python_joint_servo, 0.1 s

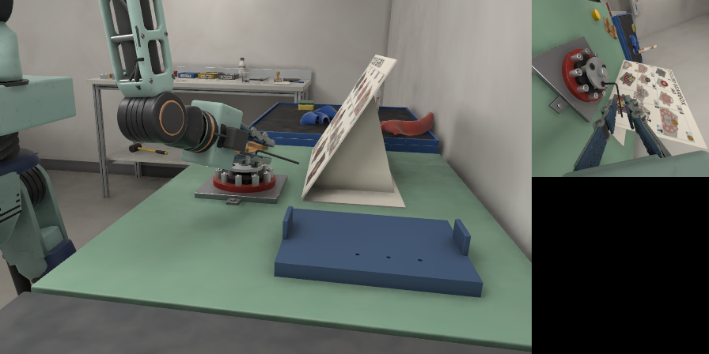R joints 26 56 6 119 89 66 -84, 495 110 949, 38 87 -33, 13 30 94, 20. Torso joints 437. Base. Camera 623 -681 1137, -14 95 -29, 99 15 2
arm.servo_j([0.451, 0.975, 0.104, 2.077, 1.546, 1.147, -1.468])
arm.gripper.move(0.020)
torso.move(0.437)
base.move(0.000, 0.000, 0.000)

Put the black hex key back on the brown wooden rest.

arm.servo_j([0.513, 1.132, 0.138, 1.992, 1.518, 1.282, -1.540])
